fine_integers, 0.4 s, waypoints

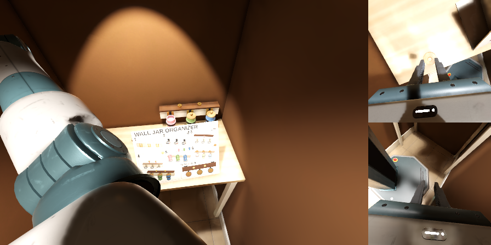R 187 -175 702, 18 56 -81, 98 -17 10, 30. L 35 590 896, 14 11 -98, 65 -76 0, 34. Base. Head 48 46. Camera 104 62 1651, 46 52 -72, 75 -66 0
18745,-17505,70152,-20476,-17791,-7555,3010,3509,59003,89599,-28819,-10649,-2574,3424,0,0,0,8438,8020

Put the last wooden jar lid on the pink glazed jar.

18755,-17510,70151,-20477,-17785,-7541,3010,4219,59463,84823,-28819,-10653,-2575,3324,-3,8,3,8434,8020
